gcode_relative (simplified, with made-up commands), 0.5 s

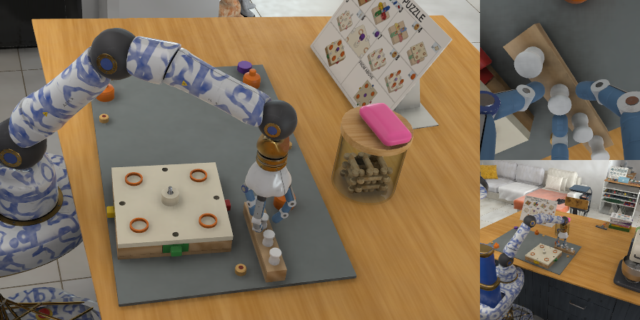R 510 -290 65, 0 -1 -100, 38 -93 1, 37, tips 0 -27 146, 23 14 146, -22 13 147. Base. Camera 17 -1304 1152, 30 71 -64, 94 -32 9

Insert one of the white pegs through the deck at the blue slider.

G91 G1 X0.1 Y0.2 Z-4.9 A0.0 B0.0 C0.0 S19.6
M100 (thumb) 0.0 6.2 0.0
M100 (index) -5.7 -4.0 0.0
M100 (middle) 5.7 -3.3 -0.5
